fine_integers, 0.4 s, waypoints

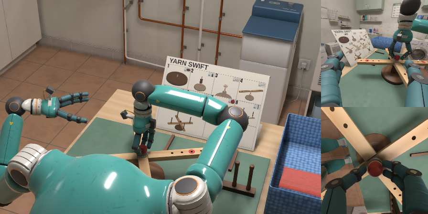R 390 26 150, -1 0 -100, 100 -9 -1, 33, tips 0 -25 145, 12 25 146, -12 25 146. L 429 267 231, 43 -90 -7, -90 -43 0, 126, tips 0 75 145, 12 -74 147, -12 -74 147. Base. Camera -822 -457 1225, 78 27 -57, 34 -94 2
38953,2636,15027,-23119,-21180,58,3306,0,-2548,14495,1152,2459,14637,-1152,2476,14635,42861,26666,23127,15913,-10032,14831,12610,0,7515,14544,1151,-7409,14653,-1152,-7409,14653,0,0,0

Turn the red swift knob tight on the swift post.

39048,2483,15083,-11721,-29098,-54,3288,0,-2558,14492,1152,2472,14632,-1151,2391,14623,42865,26669,23112,15913,-10032,14829,12610,0,7515,14544,1151,-7409,14653,-1151,-7409,14653,-8,-17,0
